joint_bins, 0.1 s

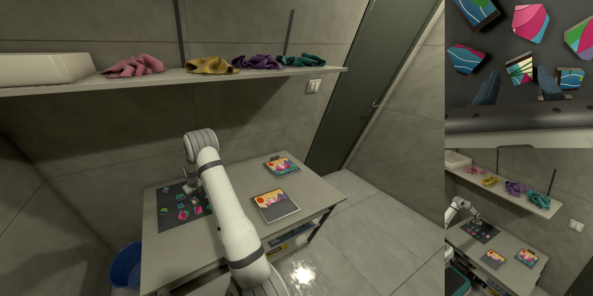R joints -4 50 98 0 32 -12, 619 41 52, 0 0 -100, -28 96 0, 53. Torso joints 484. Base. Camera 5 115 824, 76 -32 -56, -39 -92 0

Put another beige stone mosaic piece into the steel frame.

128 131 127 128 126 128 123 128 128 128 128
